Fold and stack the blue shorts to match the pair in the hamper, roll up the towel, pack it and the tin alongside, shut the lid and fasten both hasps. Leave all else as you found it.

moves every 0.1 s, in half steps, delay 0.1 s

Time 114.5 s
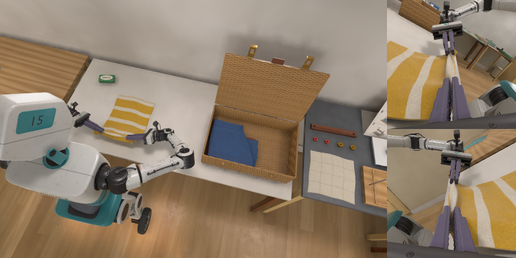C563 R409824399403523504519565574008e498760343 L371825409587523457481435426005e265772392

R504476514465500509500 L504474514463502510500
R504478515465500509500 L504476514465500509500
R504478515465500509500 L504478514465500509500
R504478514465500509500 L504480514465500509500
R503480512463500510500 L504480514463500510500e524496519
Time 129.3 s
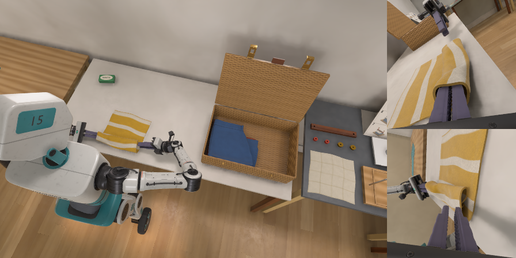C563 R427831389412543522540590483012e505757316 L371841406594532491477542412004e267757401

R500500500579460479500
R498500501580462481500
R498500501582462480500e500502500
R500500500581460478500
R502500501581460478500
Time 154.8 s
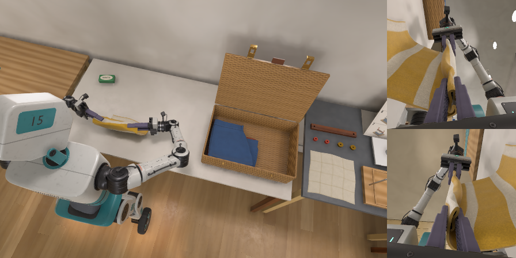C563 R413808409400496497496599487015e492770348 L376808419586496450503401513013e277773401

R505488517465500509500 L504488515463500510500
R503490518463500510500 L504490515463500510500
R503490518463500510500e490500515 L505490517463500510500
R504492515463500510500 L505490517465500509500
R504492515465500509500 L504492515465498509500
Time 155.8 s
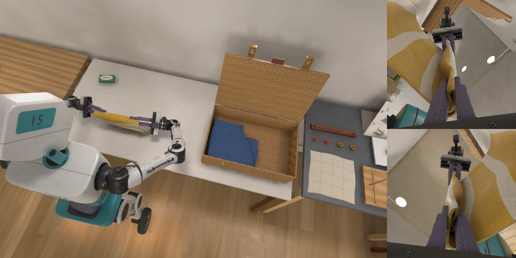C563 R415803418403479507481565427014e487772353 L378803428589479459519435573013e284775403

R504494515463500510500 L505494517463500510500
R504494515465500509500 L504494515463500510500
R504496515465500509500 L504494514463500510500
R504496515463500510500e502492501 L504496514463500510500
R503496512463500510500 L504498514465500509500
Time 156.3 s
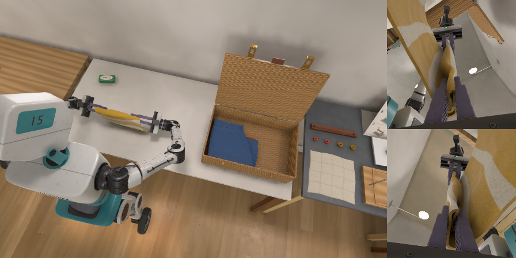C563 R416802422404474514477538410013e486773354 L379802432590474466523463590013e285776402

R503496512463500510500 L503498512465500509500e492490500
R503498510463500510500 L503498510463498510500
R502498508463500510500 L502498508463500510500
R502500506465500509500 L502500506465500509500
R503500503467500509500 L502502506467500509500
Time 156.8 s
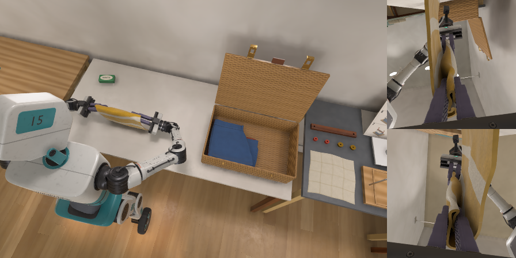C563 R417801425407472524475499403013e488771352 L380801435593472476525501597013e282775402

R501502504467500509500 L499502504467500509500
R502504506467500509500 L501504504467500509500
R501506504467500509500 L501504504467500509500
R501506504467500509500 L501506504467500509500
R501508502467500509500 L501508504467500509500
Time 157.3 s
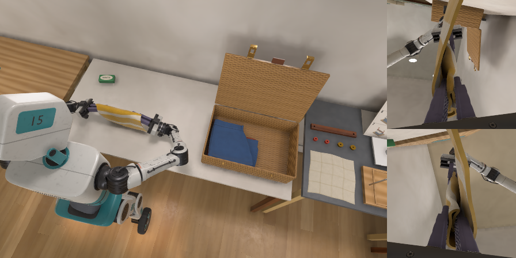C563 R417802426409474533477467409013e491770350 L380802436595474485523533591013e278773401

R503510503467500509500 L501510504467500509500
R501510504467500507500e508486498 L501510502467500509500
R501510502467500509500 L501512502467500509500
R501512502467500509500 L499512502467500509500
R501516502467500509500 L501512502467500509500e492486502
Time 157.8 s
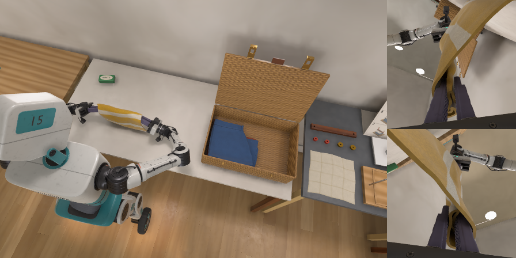C563 R417804427411478540481438424012e493768348 L380805437597478493520562576012e275772400

R501514502467500509500 L501514502467500509500
R500514500467500509500 L501514502467500509500
R500516500467500507500 L500516500467500509500
R500516500469500506500 L500516500469500508500
R502510501481500505500 L499510502481500505500
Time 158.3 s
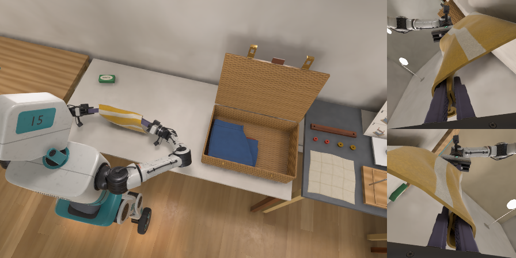C563 R417808427412484546486418445012e494766347 L380808437599484498514582555012e273769400

hold
hold
hold
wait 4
R499506498486500504500 L501508496486500504500
R498514494473502507500 L500514494473500507500
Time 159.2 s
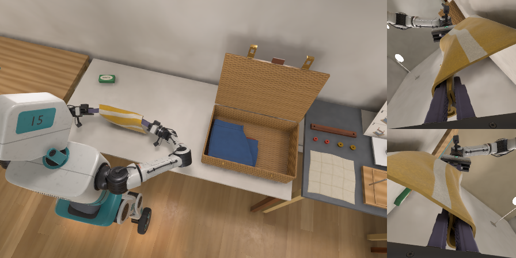C563 R418810428413486547488413452012e494765346 L380810437599486499513587549012e273769400

R498516492469502508500 L498516492469500508500
R497518490469500508500 L495518491469500508500
R497518488469500508500e505490497 L495518489469498508500
R496516486469502508500e506486498 L497518488469498508500
R496518486469502508500 L496518486469500508500
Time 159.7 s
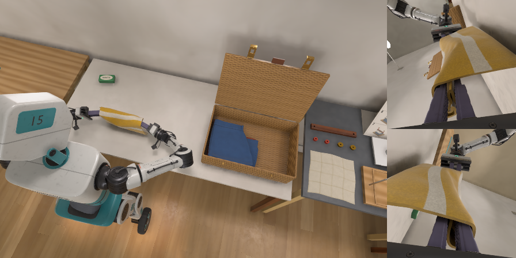C563 R417814425414494551495402480012e496763345 L380815435600494503505598520012e270767399

R496520485469500508500 L496518485469500508500
R496520485469500508500 L496520485469500508500
R497518482469500508500 L495520483469500508500
R497520480469500508500 L495518481469498508500e494484502
R494520479467502509500 L494520479467498509500
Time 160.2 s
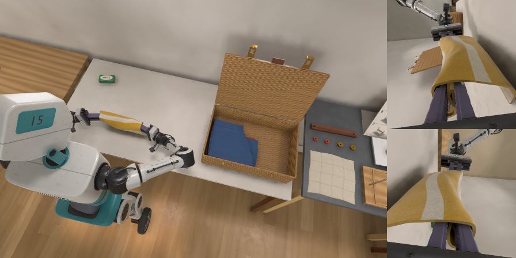C563 R416820420414503552502400510012e497761344 L379820430600503504498600490012e268764399

R491522475467502509500e507502481 L493522475467500509500
R492522471467500509500 L490524472468500511500
R494522469467500509500 L492522469468500511497
R492520469467500507500 L492520469467500509500
R492524469467500507500e506500484 L492522469467498509500
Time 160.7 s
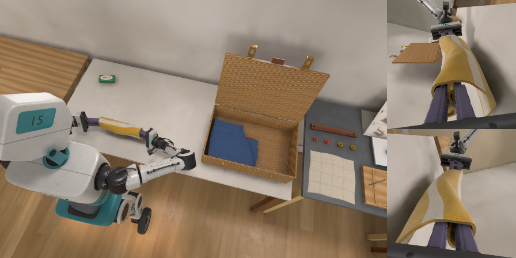C563 R414826413414512550510409540012e499760340 L377826423599513503489591460012e266761399

R492524469467502509500e505502486 L492524469467498509500
R494524469467502509500 L492524469470500510500
R493524473469502506500 L492524471470500510500
R493524473470502504500 L493524473470498510500
R492524471471502506500 L493526475472498510500
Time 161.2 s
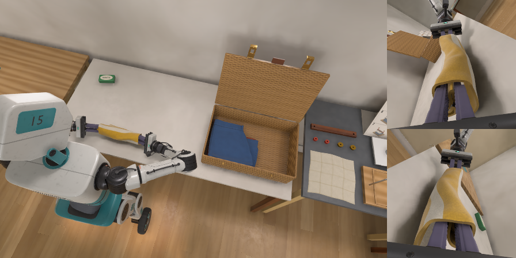C563 R412832405414522547517426565012e500759338 L375832414598522499483574435011e265759399

R493522475471502506500 L493524475472498510500
R494522479471500506500 L494520477472498510500
R495518483476500504500 L495516483477498508500
R496516485482502503500 L496516486483500507500
R496512486484502502500 L496514486485500506500
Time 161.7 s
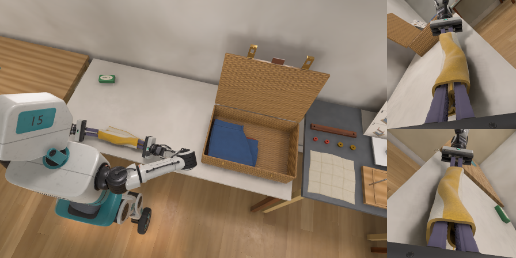C563 R410838399414529541521446581012e500757340 L373838409596529495479555419011e267757400

R497512488484500502500 L494512487485500506500
R497510490486500502500 L497510490485498506500
R498508492486500502500 L498508494487498506500
R499504496 L499504496492500502500
hold
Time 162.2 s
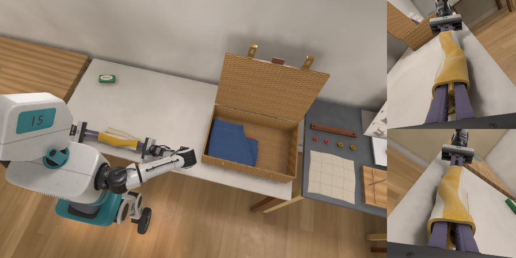C563 R409841396413532538522457587012e499756342 L372841406594532492478543413011e268756402

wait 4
L500500500500500500503
hold
R502500499498500501508 L500500500498500501510
hold
R500500500
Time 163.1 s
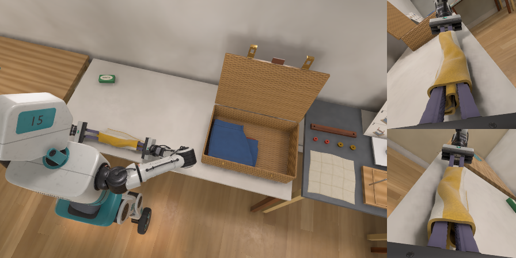C563 R409841396413533538522458588012e499756343 L372841406594532491477542412021e269756402

hold
L498500501
R505498497 L494498502
R511496495 L488494501
R519492493 L480492501
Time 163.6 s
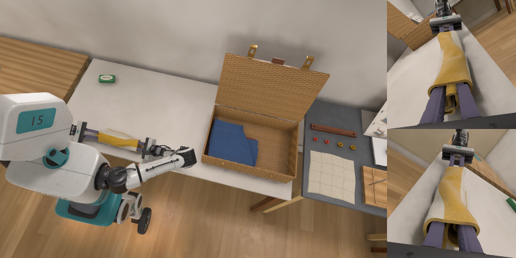C563 R410841396413533537522458588020e499756343 L372841406594532491477542412021e269756402

R522492490 L474492503
R522490488504500499500 L476490502504500499500
R522492490506498498500 L478492502506502500500
R522492490508498498500 L477492500508504500500
R523492492508498498500 L476492502508502498500
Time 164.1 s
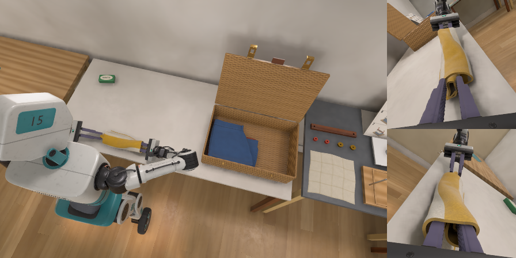C563 R416838393413533538521455587020e501753338 L365838406594533491477545414021e265753400

R522490490506496498500 L474492503506502498500e479492485
R526490489507496496500e509492473 L472490503506504500500e479492483
R527490486513496494500e511494464 L472490503514506498500e479490483
R529490486518494491500e511496462 L469488502520506497500e475494478
R532488487522492490500e509496458 L464488504524508498500e469496471
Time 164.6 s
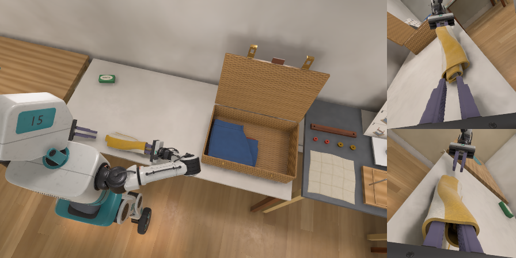C563 R423836390413532538516446583020e504751332 L357836407594532491474554420021e259750396

R535486484522490490500e509496456 L462486504524510498500e465496464
R537486482522490490500e507496455 L460486505524508498500e468498465
R537486484521492492500e505496457 L460488505522508498500e470498465
R524490489513496494500e503496472 L474490503514506498500
R509496495e501500487 L490496501
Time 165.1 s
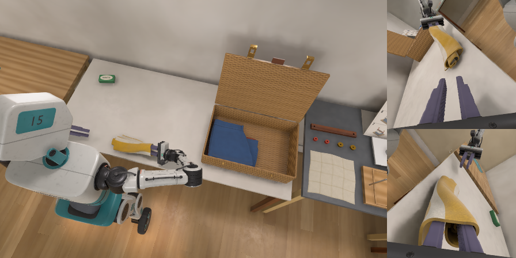C563 R433832386413533538505430571021e506749319 L347832408594533491470570436021e250749386

R500500500
L500502500500500500500
hold
hold
L508496500511508501500
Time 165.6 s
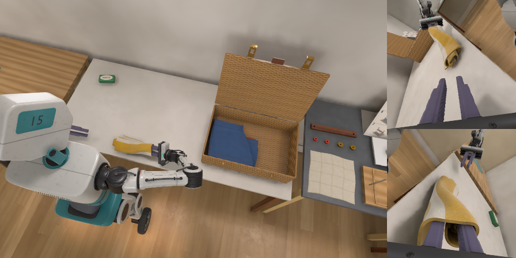C563 R433832386414533538504429571021e506749318 L346832408594533491470571436021e250749385

L514494498519516503500
L516494498521518503500
L515496496523520502500
L515494496523520502500
L516494498521520503500
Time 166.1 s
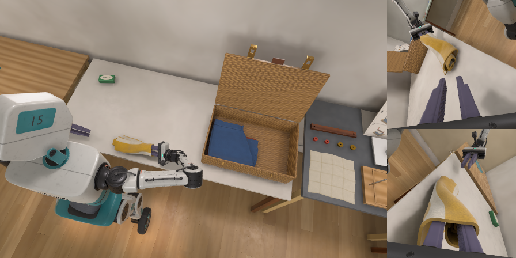C563 R433832386414533538504429571021e506749318 L349831408592536484461579453021e252748388

L515496496521518503500
L514496498527520501500
L510496497546526494500
L504498499566534484500e487520483
L498500501575536480500
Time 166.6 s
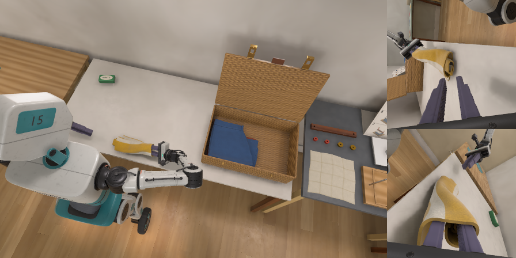C563 R433832386414533538504429571021e506749318 L354830407588542477456589494021e254746391

L496502501577536479500
L500500500577536479500
L500500500577536479500
L500500500577538479500
L500500500577538479500
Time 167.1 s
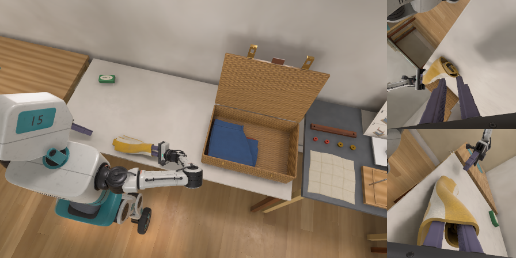C563 R433832386414533538504429571021e506749318 L353830407588542477484571569021e251752386

L500500500577536479500
L500500500577536479500e496508493
L500500500577538479500
L500500500577538479500
L500500500577536479500
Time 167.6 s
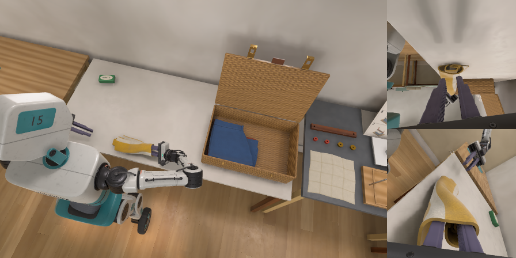C563 R433832386414533538504429571021e506749318 L353830407588542477520512597021e250755384

L500500500577536479500
L500500500577538479500
L500500500577538479500
L500500500577536479500
L500500500577536479500e496504493
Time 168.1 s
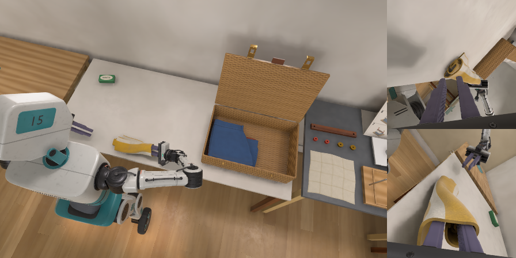C563 R433832386414533538504429571021e506749318 L353830407588542477547435560021e249758381

L500500500577536479500
L500500500577538479500
L500500500577538479500
L500500500577538479500
L500500500577538479500
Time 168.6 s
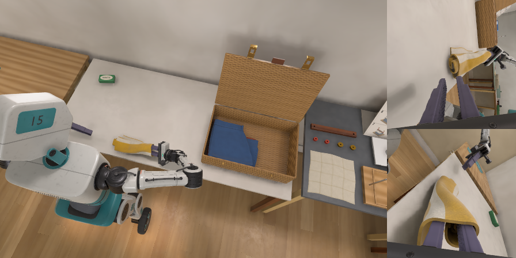C563 R433832386414533538504429571021e506749318 L353830407588542477541409491021e248760379

L500500500577538479500
L500500500577536479500e499504496
L501500498577536477500
L500500500577538479500
L500500500577538479500
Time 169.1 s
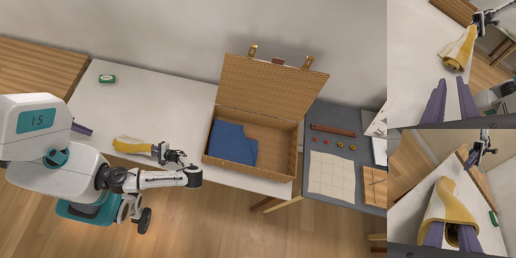C563 R433832386414533538504429571021e506749318 L353830407588542478505445417021e248762377

L500498500577538479500
L504500499571536481516
L525500493544522486500
L546502486514506492532
L554502484501500496500
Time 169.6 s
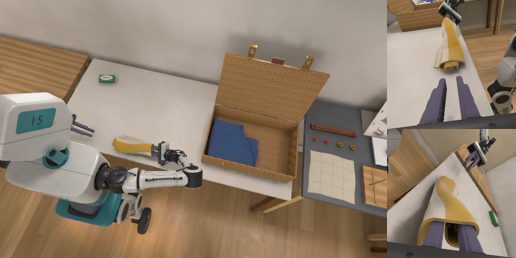C563 R433832386414533538504429571021e506749318 L357830406588541477475500403029e248766376

L554504484499500498528
L554504484499500496500e522516521
L552504484499500496516e522516519
L550504487499500496500
L550506485499498496516
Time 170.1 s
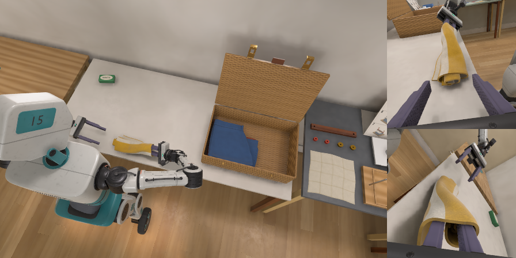C563 R433832386414533538504429571021e506749318 L372831402589538477475500403084e254771381

L548508485
L548508487499500498500
L550510487499500496500
L552516486498500494504
L552522484498500494500
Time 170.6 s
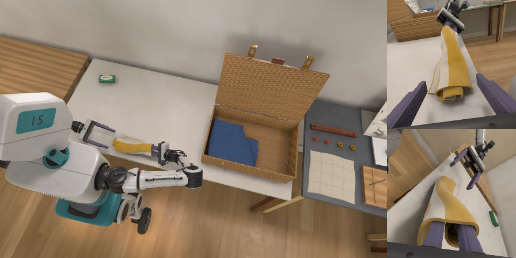C563 R433832386414533538504429571021e506749318 L386833398591535477475500403104e261778384

L550526487498500494500
L542526487498500494500
L533524491498498494500
L519524495499498496500
L512522497499500498500
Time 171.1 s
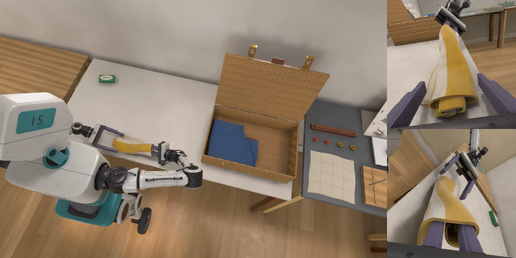C563 R433832386414533538504429571021e506749318 L397840395593529476475500403104e271789384

L506518498499500498500
L504514499
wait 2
L500500500500500500497
hold
L499500498
hold
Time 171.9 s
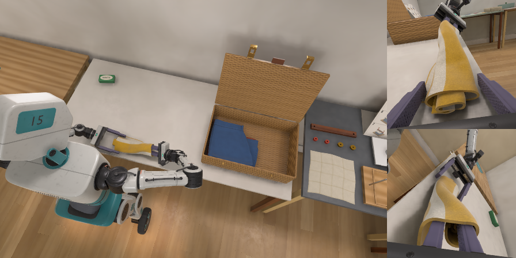C563 R433832386414533538504429571021e506749318 L398844394593528476475500403104e274792383

hold
hold
L500500500500500500497
hold
L499500498500500500497
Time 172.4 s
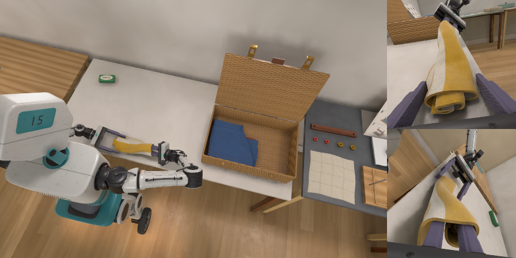C563 R433832386414533538504429571021e506749318 L398844394593528476475500403098e274792383

L499500496
L498500494500500500497
L498500494
L499500496500500500497
L498500494
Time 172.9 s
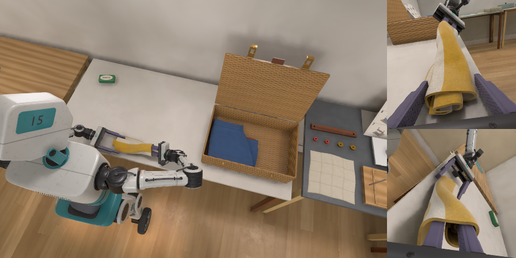C563 R433832386414533538504429571021e506749318 L398844393593528476475500403092e273792382

L498500492500500500497
L498502492
L498500492500500500497
L497498490
L497500490500500500497
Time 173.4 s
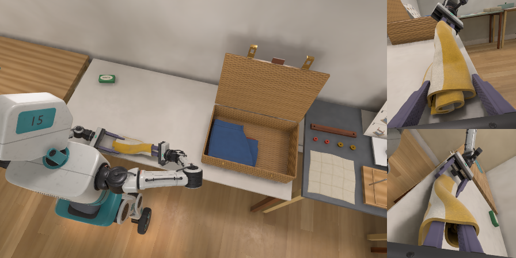C563 R433832386414533538504429571021e506749318 L398844391593528476475500403083e272792381

L497500490
L497500490500500500497
hold
L499500498500500500497
hold
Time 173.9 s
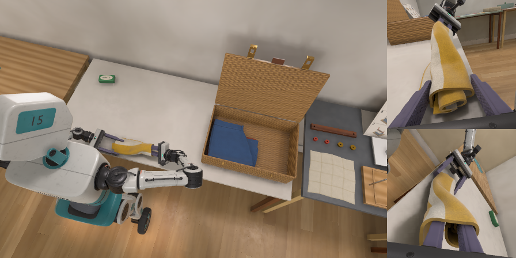C563 R433832386414533538504429571021e506749318 L397844389593528476475500403077e271792380

L500500500500500500497
hold
L499500496500500500497
L498500494
L498500492500500500497
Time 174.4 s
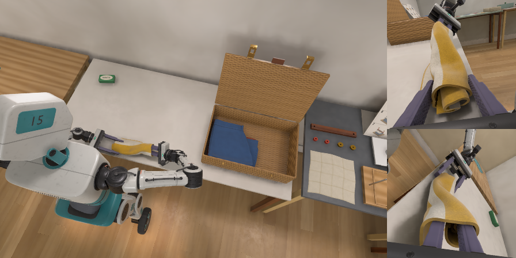C563 R433832386414533538504429571021e506749318 L397844388593528476475500403068e271792380

L498500494
L499500496500500500497
L499500496
L499500498500502500497
hold
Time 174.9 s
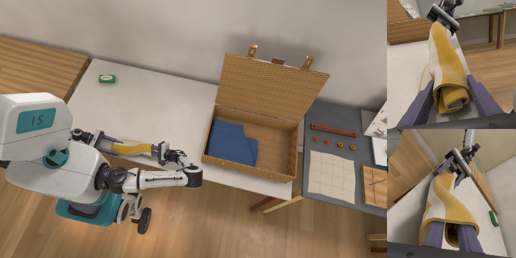C563 R433832386414533538504429571021e506749318 L397844387593528477476500403063e270792380

L500500500500500500497
hold
L500500500500500500497
hold
L500500500500500500497
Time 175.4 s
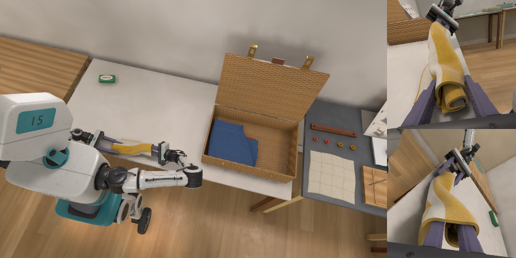C563 R433832386414533538504429571021e506749318 L396844387593528476475500403054e270792380

hold
L500500500500500500497
hold
L500500500500500500497
hold
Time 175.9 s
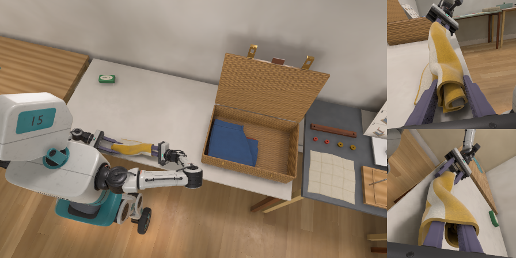C563 R433832386414533538504429571021e506749318 L397844387593528476475500403048e270792380

L500500500500500500497
hold
L500500500500500500497
hold
L500500500500500500497
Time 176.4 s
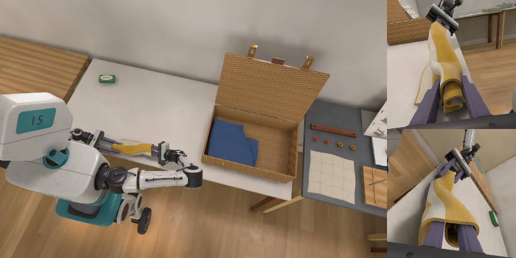C563 R433832386414533538504429571021e506749318 L397844387593528476475500403040e270792380

hold
L499502498500500500497
hold
L500500500500500500497
hold
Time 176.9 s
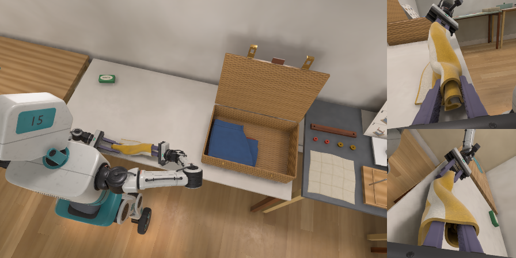C563 R433832386414533538504429571021e506749318 L396844387593528476475500403034e270792380

L500500500500500500497
hold
L500502500500500500497
hold
L500502500500500500497
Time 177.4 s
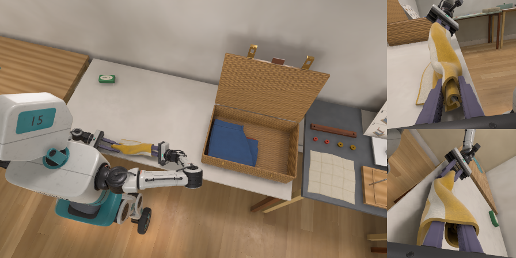C563 R433832386414533538504429571021e506749318 L397843387593527476475500403028e270792380

hold
L499504498
hold
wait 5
L495500505e498492509
L491498513
